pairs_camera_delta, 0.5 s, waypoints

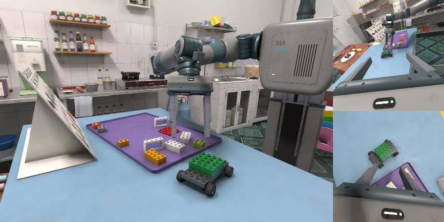R 68 64 554, 0 98 -19, -100 -1 -4, 82. L 446 -51 318, -83 21 52, 52 -5 85, 128. Base. Camera 1135, 1 -97 -26

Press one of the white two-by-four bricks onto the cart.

R: position x=-35 y=-12 z=+73 rotation rx=-0.2 ry=+36.3 rz=+9.6 | L: rotation rx=-0.1 ry=+0.0 rz=+0.0 | base forward=+0 left=+0 turn_left=+0.0
